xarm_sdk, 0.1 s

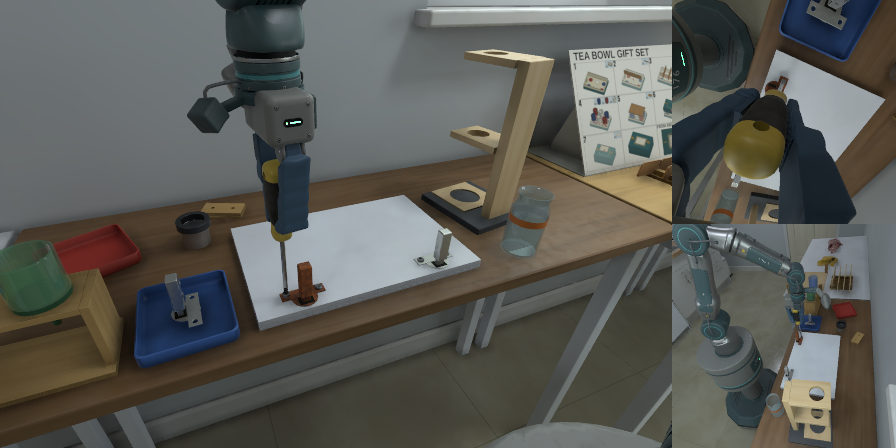R 454 72 153, 0 0 -100, 100 -4 0, 27. Base. Camera 88 210 378, 73 -43 -53, -50 -86 1
arm.set_servo_cartesian([454.1, 72.1, 152.6, -179.8, 0.2, 87.6])
arm.set_gripper_position(251)
base.move(0.0, 0.0, 0.0)

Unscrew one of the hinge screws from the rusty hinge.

arm.set_servo_cartesian([455.0, 74.6, 148.5, -180.2, 0.0, 118.6])
arm.set_gripper_position(175)
base.move(0.1, -0.1, 0.0)
